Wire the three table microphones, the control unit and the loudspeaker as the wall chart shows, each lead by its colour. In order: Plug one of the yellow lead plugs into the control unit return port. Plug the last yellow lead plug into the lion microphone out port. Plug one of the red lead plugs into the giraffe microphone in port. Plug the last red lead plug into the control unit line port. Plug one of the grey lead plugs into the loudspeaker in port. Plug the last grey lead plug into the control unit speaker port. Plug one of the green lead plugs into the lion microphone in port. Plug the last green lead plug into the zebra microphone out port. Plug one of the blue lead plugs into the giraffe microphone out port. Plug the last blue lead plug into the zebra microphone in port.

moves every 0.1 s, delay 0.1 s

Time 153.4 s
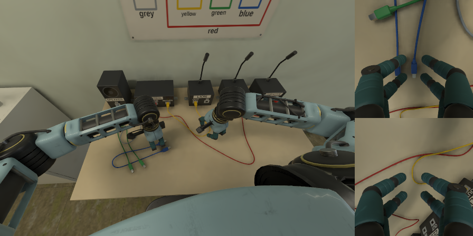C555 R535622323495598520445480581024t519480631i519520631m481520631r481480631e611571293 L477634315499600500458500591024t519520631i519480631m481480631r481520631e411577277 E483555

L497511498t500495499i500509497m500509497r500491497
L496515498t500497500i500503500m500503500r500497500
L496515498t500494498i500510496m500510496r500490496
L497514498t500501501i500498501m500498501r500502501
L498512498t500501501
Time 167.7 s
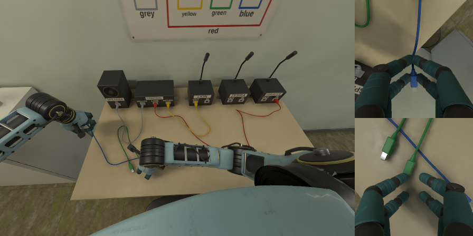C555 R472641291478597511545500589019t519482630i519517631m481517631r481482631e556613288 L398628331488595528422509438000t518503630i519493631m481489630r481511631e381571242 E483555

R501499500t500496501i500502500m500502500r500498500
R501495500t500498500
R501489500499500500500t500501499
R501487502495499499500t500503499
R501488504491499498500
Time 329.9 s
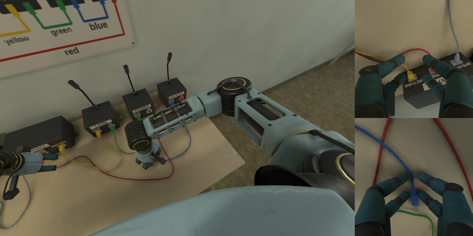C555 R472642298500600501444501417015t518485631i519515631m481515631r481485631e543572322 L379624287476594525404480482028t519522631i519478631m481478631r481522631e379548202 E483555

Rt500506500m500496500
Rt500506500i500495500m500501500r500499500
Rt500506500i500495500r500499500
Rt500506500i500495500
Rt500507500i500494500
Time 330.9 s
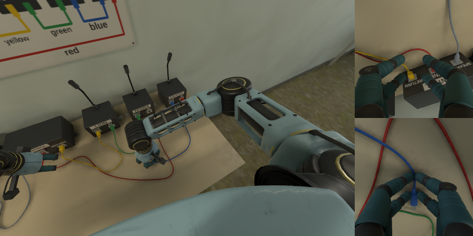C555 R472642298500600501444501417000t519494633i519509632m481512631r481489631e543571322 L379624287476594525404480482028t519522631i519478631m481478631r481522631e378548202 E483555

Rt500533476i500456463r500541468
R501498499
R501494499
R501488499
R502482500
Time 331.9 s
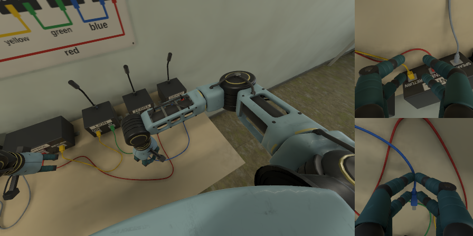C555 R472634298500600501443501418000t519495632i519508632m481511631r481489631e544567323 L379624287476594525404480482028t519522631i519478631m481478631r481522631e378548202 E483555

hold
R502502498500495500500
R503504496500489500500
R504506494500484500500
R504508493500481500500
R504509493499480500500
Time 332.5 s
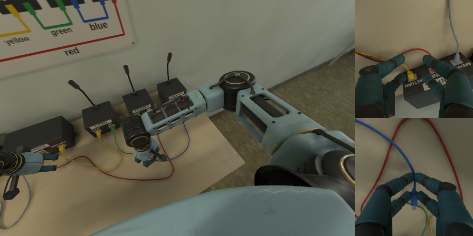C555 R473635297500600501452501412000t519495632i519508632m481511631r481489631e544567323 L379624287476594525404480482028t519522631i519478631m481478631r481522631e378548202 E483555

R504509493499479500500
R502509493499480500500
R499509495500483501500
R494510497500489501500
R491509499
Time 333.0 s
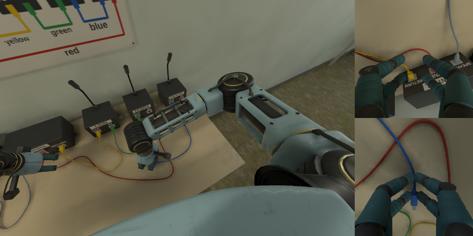C555 R474639295500600500479500402000t519495632i519507632m481511631r481489631e543568323 L379624287476594525404480482028t519522631i519478631m481478631r481522631e378548202 E483555

R492507500500498500500i500458464
R496504500t500529478i500459465m500460469
R500502500t500520486i500468477m500469480r500532479
Rt500500496i500492493m500490494r500510494
Rt500485500i500511499m500506500r500493500
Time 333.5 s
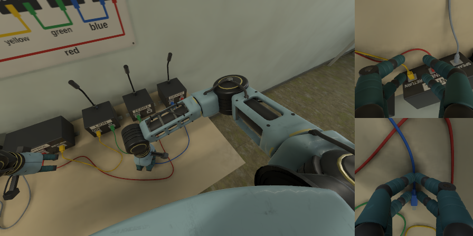C555 R471642295500600500484500401000t519496631i519507631m481512631r481489631e540570322 L379624287476594525404480482028t519522631i519478631m481478631r481522631e379548202 E483555

Rt500484500i500515500m500509500r500490500
Rt500483502i500517502m500510501r500490501
Rt500490501i500509501m500506501
Rt500498500i500503500r500498500
Rt500502500i500499500m500499500
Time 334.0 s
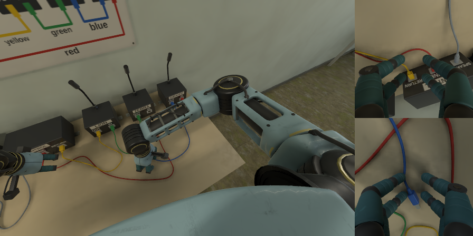C555 R471642295500600500484500401027t519478631i519521631m481521631r481479631e541570322 L379624287476594525404480482028t519522631i519478631m481478631r481522631e379548202 E483555

Rm500499500r500501500
R501499499r500501500
R501494499
R501488499501500500500
R500484497506500499500
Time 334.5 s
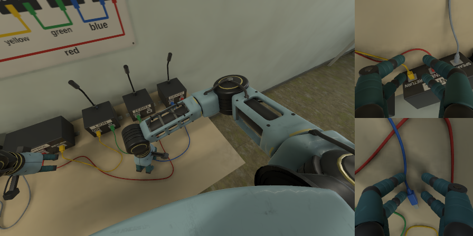C555 R471642295500600500484500401024t519480631i519520631m481520631r481479631e541570322 L379624287476594525404480482028t519522631i519478631m481478631r481522631e379548202 E483555

R500484495511500498500
R499487492516500498500
R499490490519500497500
R499492490519500497500
R500493490517500497500
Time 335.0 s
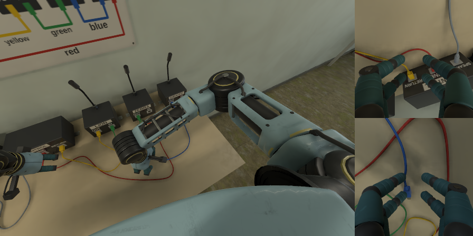C555 R470636293502599515484516402024t519480631i519520631m481520631r481480631e535565321 L379624287476594525404480482028t519522631i519478631m481478631r481522631e378548202 E483555

R500495494512500498500
hold
hold
hold
hold
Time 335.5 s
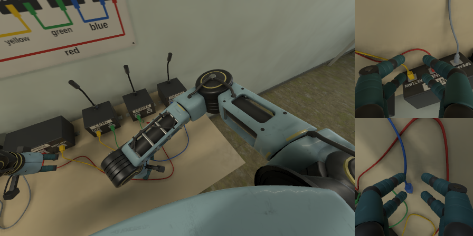C555 R470634291505595531485532406024t519480631i519520631m481520631r481480631e527564318 L379624287476594525404480482028t519522631i519478631m481478631r481522631e379548202 E483555

hold
R502501500497504502500
R502502502494508503500
R503504504491512505500
R503505505490514505500
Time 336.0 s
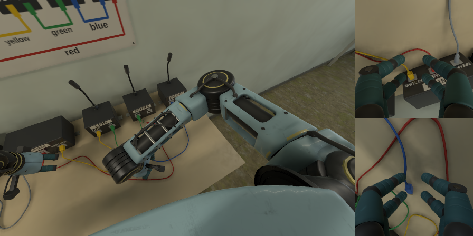C555 R470635291505596527479527406024t519480631i519520631m481520631r481480631e529564319 L379624287476594525404480482028t519522631i519478631m481478631r481522631e379548202 E483555

R503505506489515506500
R503505506489516505500
R502505506488516505500
R502505505488516504500e519507504
R502506505489514503500
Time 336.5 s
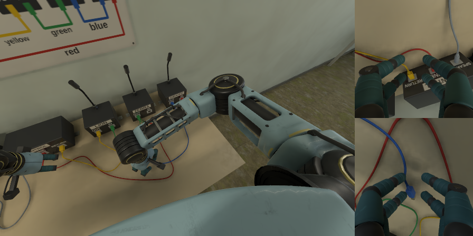C555 R471637294502599510457510410024t519480631i519520631m481520631r481480631e537568321 L379624287476594525404480482028t519522631i519478631m481478631r481522631e379548202 E483555

R502507504491512502500
R502509503494508502500
R502510501
R501508500
hold
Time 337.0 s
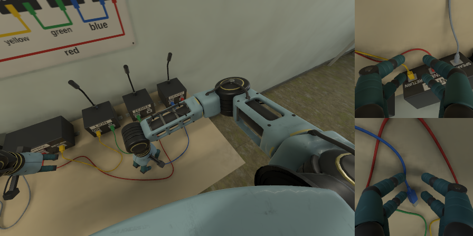C555 R471641295499600500445499416024t519480631i519520631m481520631r481480631e542571322 L379624287476594525404480482028t519522631i519478631m481478631r481522631e378548202 E483555

R501501499
hold
hold
hold
hold
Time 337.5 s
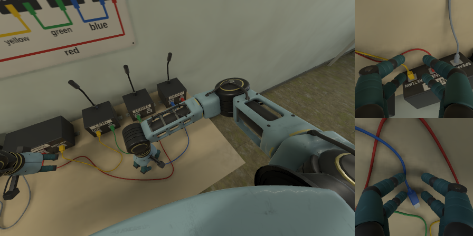C555 R471642295499600500445499416024t519480631i519520631m481520631r481480631e542572321 L379624287476594525404480482028t519522631i519478631m481478631r481522631e379548202 E483555

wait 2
R501501499
R501502499
hold
R501502500
R501502500
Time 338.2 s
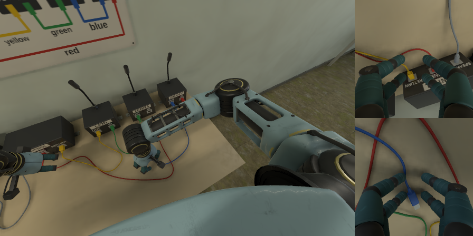C555 R471642295499600500445499416024t519480631i519520631m481520631r481480631e542572321 L379624287476594525404480482028t519522631i519478631m481478631r481522631e379548202 E483555

R501502500
R501502499
hold
R501500500
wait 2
R501500499
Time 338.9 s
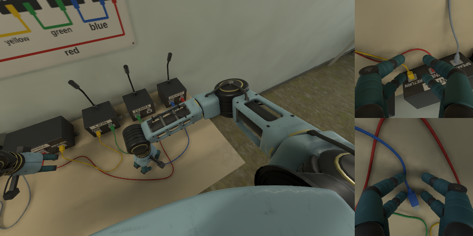C555 R471643295500600500445500416024t519480631i519520631m481520631r481480631e542572321 L379624287476594525404480482028t519522631i519478631m481478631r481522631e378548202 E483555

hold
hold
hold
Rt500499500i500502500m500502500r500499500
Rt500490500i500509500m500509500r500491500
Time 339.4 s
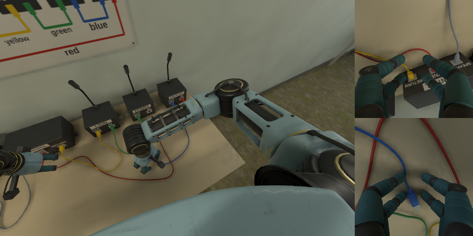C555 R471643295500600500445500416024t519480631i519520631m481520631r481480631e542572321 L379624287476594525404480482028t519522631i519478631m481478631r481522631e378548202 E483555

Rt500488500
Rt499488500r500491500
Rt499492500r500494500
Rr500496500
Rt500499500i500498500m500498500r500501500
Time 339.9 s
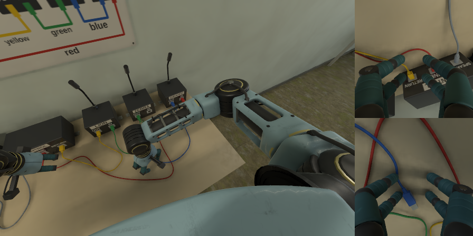C555 R471643295499600500445500416046t518467631i519529631m481529631r481470631e542573321 L379624287476594525404480482028t519522631i519478631m481478631r481522631e378548202 E483555

Rt501507499i500490498m500490498r500510498
Rt501515498i500480495m500480495r500521495
Rt500520495i500473490m500473490r500528490
Rt500499501i500508501m500508501r500494501
Rt500491503i500516504m500517504r500485504
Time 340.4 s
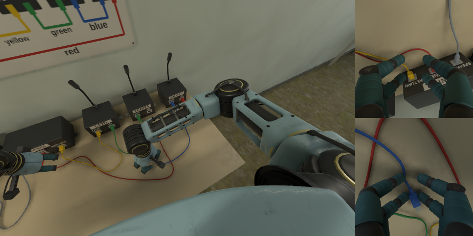C555 R471643295499600500445499416011t518482628i519509626m481513627r481486627e542573321 L379624287476594525404480482028t519522631i519478631m481478631r481522631e378548202 E483555

Rt500486504m500520504r500481504
Rt500494501m500510502r500490502
Rm500502500r500497500
R501500500r500501500
Rr500502500
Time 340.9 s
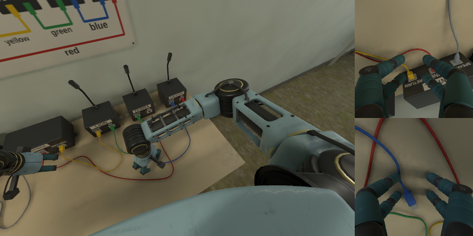C555 R471643295499600500445500416042t518471631i519528631m481531631r481469631e542572321 L379624287476594525404480482028t519522631i519478631m481478631r481522631e379548202 E483555

hold
hold
hold
R502499501500496500500t500507500i500493500m500493500r500508500
R503498502500491500500t500512500i500489500m500488500r500512500
R504498503500487500500t500512500m500488500
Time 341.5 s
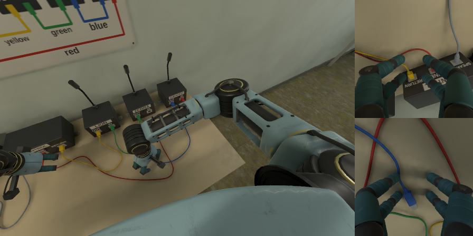C555 R471643295499600500446500416041t519471631i519528631m481529631r481472631e542572321 L379624287476594525404480482028t519522631i519478631m481478631r481522631e378548202 E483555

R505499503500485500500t500512496i500481494m500482494r500519494
R505500504500485500500t500503500i500497500m500496500r500503500
R504500504500485500500t500509497i500487495m500487495r500513495
R504499504500486500500t500514495i500481491m500479491r500522490
R504499504501486500500t500497501i500505502m500502501r500498501
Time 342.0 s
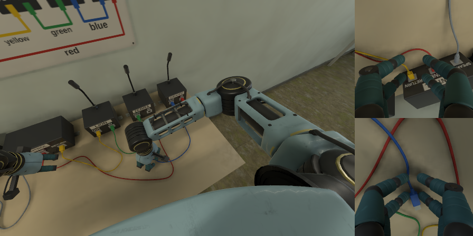C555 R473642297500600500464499407011t519485630i519512629m481515630r481485630e543571322 L379624287476594525404480482028t519522631i519478631m481478631r481522631e378548202 E483555

R504499504501485500500t500492503m500505502r500495502
R504500503500486500500t500489504i500515505m500505502
R503500502500490500500t500496501i500507502r500496501
Rm500501500r500499500
Rt500501500
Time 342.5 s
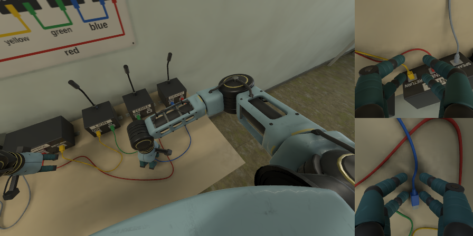C555 R474642298500600500483500401020t519482631i519517631m481518631r481482631e544570323 L379624287476594525404480482028t519522631i519478631m481478631r481522631e378548202 E483555

Rt500501500m500499500r500501500
hold
Rr500501500
hold
hold
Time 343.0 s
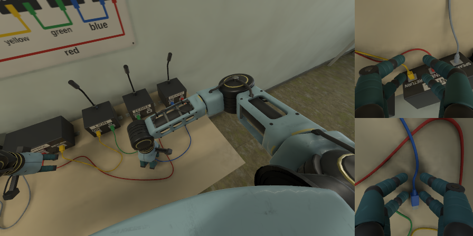C555 R474642298500600500485500401019t519483631i519517631m481517631r481483631e544570323 L379624287476594525404480482028t519522631i519478631m481478631r481522631e378548202 E483555

Rt500505500i500495500m500495500r500506500
hold
R501500500t500505500i500495500m500494500r500506500
Rt500505500i500495500m500499500r500501500
Rt500505500i500495500r500501499
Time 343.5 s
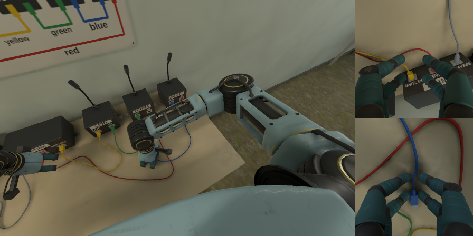C555 R474642298500600500485500401010t519487631i519513631m481514632r481486632e544570323 L379624287476594525404480482028t519522631i519478631m481478631r481522631e378548202 E483555

Rt500505500i500495500m500500499
R501500499t500505500i500495500r500501499
Rt500506500i500494500
Rt500507499i500494499
Rt500502499i500495499
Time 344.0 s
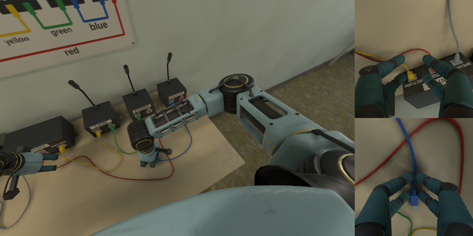C555 R474642298500600500485500401001t518492633i519510633m481515631r481486631e544569323 L379624287476594525404480482028t519522631i519478631m481478631r481522631e378548202 E483555

Rt500515492i500480489m500481492r500519492
Rt500525484i500465476m500466480r500534480
R501500500500500500500t500533476i500456462m500457468r500543467
Rt500532477i500457464
Rr500541468
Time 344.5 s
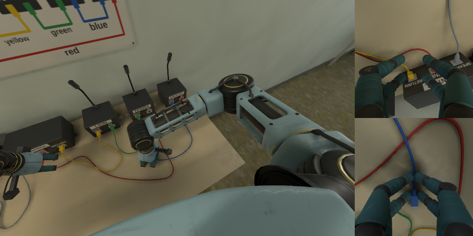C555 R474642298500600500485500401000t518493632i519508632m481513631r481489631e544570323 L379624287476594525404480482028t519522631i519478631m481478631r481522631e378548202 E483555

R501498499m500459469
R501496499
R501491499
R501486500
R501480500
R501477500
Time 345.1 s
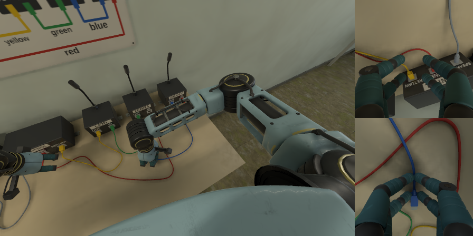C555 R474640298500600500485500401000t518493632i519508632m481513631r481489631e545569323 L379624287476594525404480482028t519522631i519478631m481478631r481522631e379548202 E483555

R501482499
hold
hold
hold
hold
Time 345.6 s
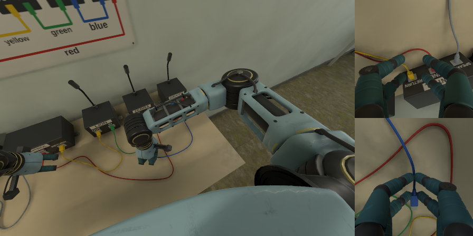C555 R474634298500600500485500401000t518493632i519508632m481513631r481489631e545566324 L379624287476594525404480482028t519522631i519478631m481478631r481522631e378548202 E483555

R502498505501503502500
R503495512503507505500
R504492520505513508500
R504491526506516510500
R504490529507518512500
R504490531506519513500t500530479e527495502
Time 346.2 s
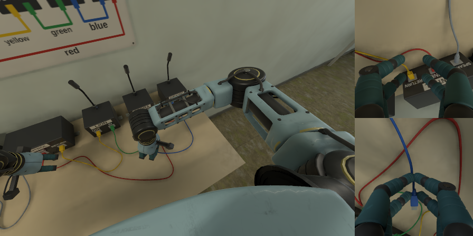C555 R474632304493600505473503404000t519495631i519506631m481513631r481489631e550565325 L379624287476594525404480482028t519522631i519478631m481478631r481522631e378548202 E483555

R504490532505519513500e526495501
R504491532503519512500
R503494532500518507500
R502498531496518502500
R501502532491518497500
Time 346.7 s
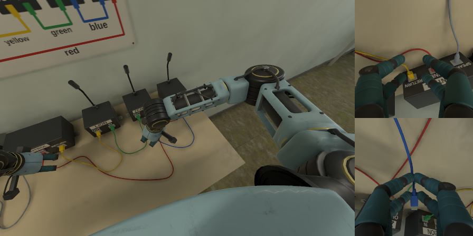C555 R475628318479597515447501415000t519495631i519506631m481513631r481489631e561564325 L379624287476594525404480482028t519522631i519478631m481478631r481522631e378548202 E483555

R501504531489518494500
R501505532488518492500
R501506532488517491500
R499507533489518491500
R497509533490518491500
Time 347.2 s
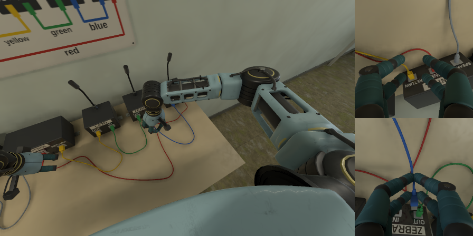C555 R475630333492600502425495434000t519495631i519506631m481513631r481489631e554565325 L379624287476594525404480482028t519522631i519478631m481478631r481522631e378548202 E483555

R494511530493516493500
R492512525495513495500
R494509516498509498500
hold
hold
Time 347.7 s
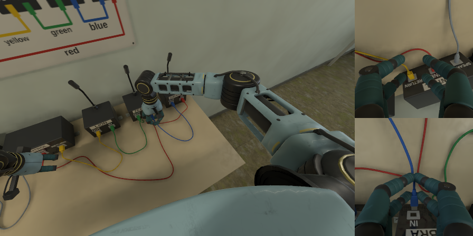C555 R473635343500600493413496450000t519495631i519506631m481513631r481489631e545567323 L379624286476594525404480482028t519522631i519478631m481478631r481522631e379548202 E483555

hold
hold
R501500500501500500500
R500500502
R499500503502500500500
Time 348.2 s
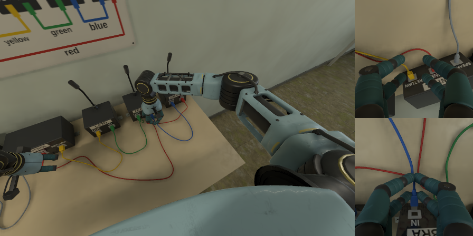C555 R473635344500600494413497452000t519495631i519506631m481513631r481489631e545567323 L379624286476594525404480482028t519522631i519478631m481478631r481522631e379548202 E483555

R498500504
R497500504503501500500
R498500505
R498500506
R498499506
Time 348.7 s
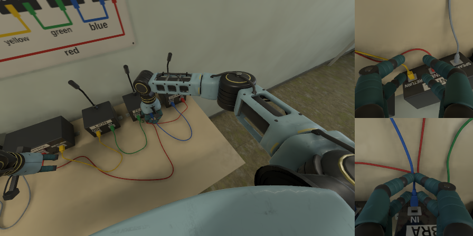C555 R471635346500600497412498452000t519495631i519506631m481513631r481489631e543567323 L379624286476594525404480482028t519522631i519478631m481478631r481522631e379548202 E483555

R497499506
R497499506
R498500506
R498500507
R497500507
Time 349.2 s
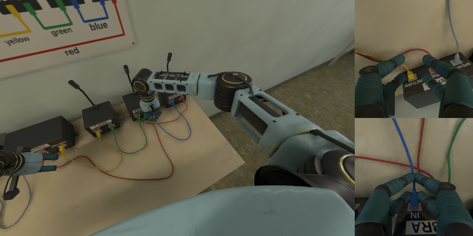C555 R470635349500600496412498452000t519495631i519506631m481513631r481489631e540567323 L379624287476594525404480482028t519522631i519478631m481478631r481522631e378548202 E483555

R497499508
R497499509
R497500508
hold
hold
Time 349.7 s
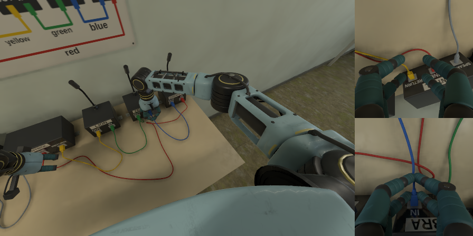C555 R469635351500600496412498452000t518496630i519506631m481513631r481489631e537567322 L379624287476594525404480482028t519522631i519478631m481478631r481522631e378548203 E483555

hold
R501500501
R503500497500500500500t500528480i500460466
R503500497t500519487i500470478m500468480r500532479
Rt500500497i500493494m500489494r500511494
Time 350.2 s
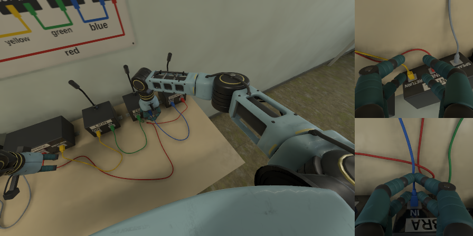C555 R469635350500600496412498452000t518496630i519506631m481513631r481489631e538567322 L379624287476594525404480482028t519522631i519478631m481478631r481522631e378548202 E483555

Rt500486501i500511500m500505500r500494500
Rt500484501i500515500m500508500r500491500
Rt501484502i500517502m500508501r500491501
Rt500493501i500509501
Rt500499500i500503500m500502500r500498500
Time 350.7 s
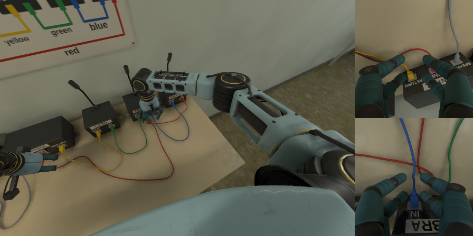C555 R470635349500600496412498452025t519479631i519520631m481520631r481480631e539567322 L379624286476594525404480482028t519522631i519478631m481478631r481522631e379548202 E483555

hold
Ri500499500m500499500
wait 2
R504490496501501500500t500499500i500502500m500502500r500498500e505492503 L496497491499499501500
R509481493502501501500m500502500 L489495481
R520474490505503503500 L480492467497498502500
R533475488508504505500t500499500 L474490457497497502500
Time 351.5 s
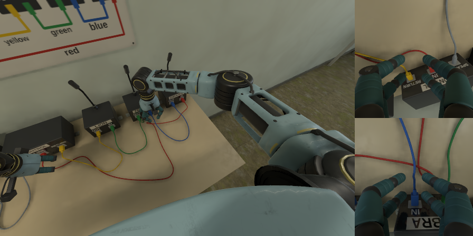C555 R471633348500600497412499453026t518479631i519521631m481521631r481478631e542565323 L378624284475594524404479482028t519522631i519478631m481478631r481522631e379546200 E483555

R546481488512507507500 L471489451496496503500
R554487489514508509500 L469489449496496503500
R559491489515509510500 L468489448495496503500
R560493489515509511500 L468488448495496503500
R560492488513509509500e573494477 L468489449495496503500
